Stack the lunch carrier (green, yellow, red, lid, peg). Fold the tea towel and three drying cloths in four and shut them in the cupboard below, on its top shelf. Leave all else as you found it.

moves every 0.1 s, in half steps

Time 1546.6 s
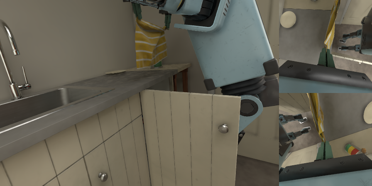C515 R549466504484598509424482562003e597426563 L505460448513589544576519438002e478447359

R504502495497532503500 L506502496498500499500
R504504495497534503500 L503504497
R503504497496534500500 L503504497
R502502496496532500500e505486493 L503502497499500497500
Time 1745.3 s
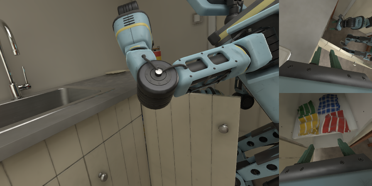C515 R545609483439571535550500587078e653590467 L505515416518588543593500462028e507520338

R576520511495504491500
R577524513495504491505
R578528516495504491500
R580532521493504491504
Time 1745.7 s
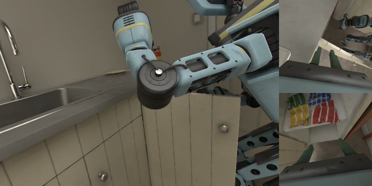C515 R562614486445576534552500585083e668589468 L505515416518588543593500462028e507520338

R583534525493504491500e573484522
R586536528494504489503
R584538527494504489500
R584536527493504491505
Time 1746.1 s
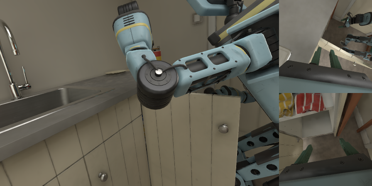C515 R581622492452582531555500584090e684585473 L505515416518588543593500462028e507520338

R583534529493504491500
R581532530495502491505
R573528527497500492500
R563524525497500492500
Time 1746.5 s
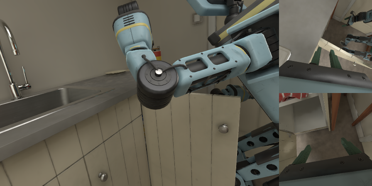C515 R598628498457586528556500583100e698577477 L505515416518588543593500462028e507520338

R543516516
R524508510499500497500
R511504505
hold
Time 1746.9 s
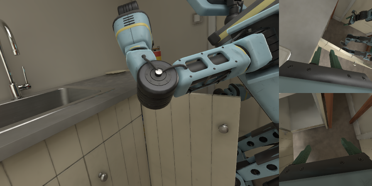C515 R604631501459587527556500583100e703573480 L505515416518588543593500462028e507520338

hold
hold
R498496499 L500496500
R497486501e498490490 L500486500e500490504
R497472501e498480480 L500470500e502478505
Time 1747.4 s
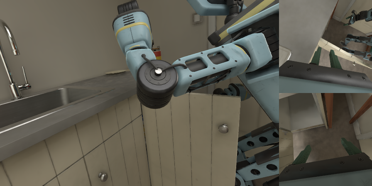C515 R604629501460587527556500583100e703572479 L505513416518588543593500462028e507519339

R499460502e498472475 L500458500e502466505
R500450500499500502500e499468476 L502450501e501460509
R497450501e499468482 L500450500501500503500e501458509
R498456499e497468486 L500456500e502462505
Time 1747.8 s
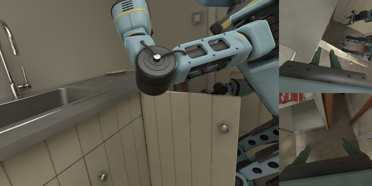C515 R604619501459587527556501583100e703566474 L505503416517588544593501462028e507511341

R500460500e497468488 L500460500500500500500e504462502
R499460502e498468488 L500458500e504460502
R499460502502500501500e498468490 L500460500e504462502
R500464500e498468490 L500464500e506464502
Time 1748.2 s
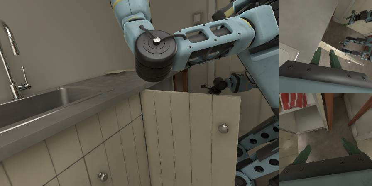C515 R604610501459587528556500583100e702559472 L505494416517588544593501462028e508502341

R500466500e498468490 L500466500e506466501
R498462499e496466490 L500462500e506462501
R500460500e497464488 L500460500e506458501
R503462499e497464486 L500462500e509460499
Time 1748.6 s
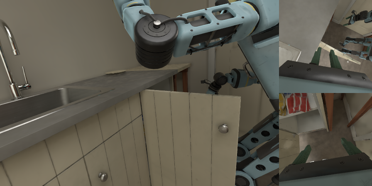C515 R603602501458587528556500583100e702551470 L505485416517588544593501462028e509493342

R503472497499500497500e496464483 L500472500e510466496
R503486497e496472483 Le510480496
R503498497e498488488 L497502501499500497500
hold
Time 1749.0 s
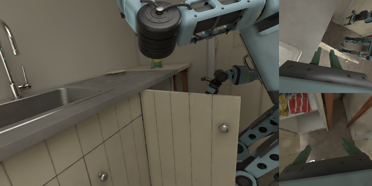C515 R604598501459587527556500583100e701546466 L505482416517588543593500462028e511489341

hold
hold
hold
B496500497
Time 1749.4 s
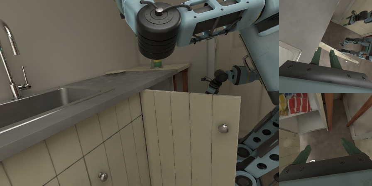C515 R604598500459587527556500583100e701546466 L505482416518588543593499462028e511489341

B485498489
B472497479
B464496473
R505498498 B467497475
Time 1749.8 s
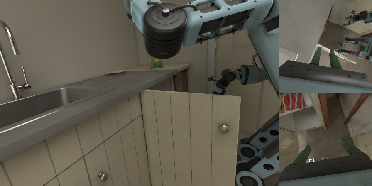C515 R619598498461587529560500580100e714546458 L515482418521588542590499457028e517489344

B480498485
hold
hold
hold
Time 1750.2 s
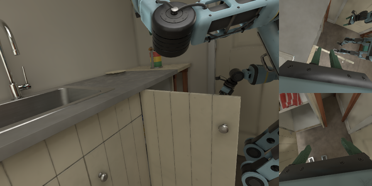C515 R626598495462587531562500578100e720546454 L520482419521588542589500455028e520489344

hold
hold
hold
hold
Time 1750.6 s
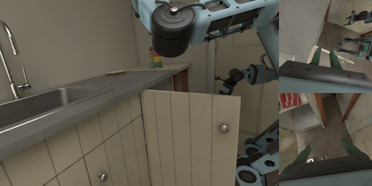C515 R626598496462587531562500578100e720546454 L519482419521588542589500455028e520489344

L500508496
L504518486e506500466
L506540470503502499500e515496419
L507564453505502498500e528502394
